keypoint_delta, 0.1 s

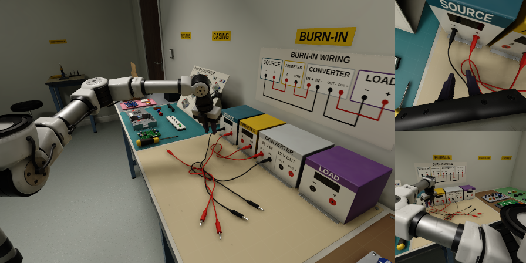R 49 383 804, 19 94 28, 85 -1 -53, 26. Base. Camera 466, -1 43 90, 100 2 0

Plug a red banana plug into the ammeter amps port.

R470502476470501496482501522
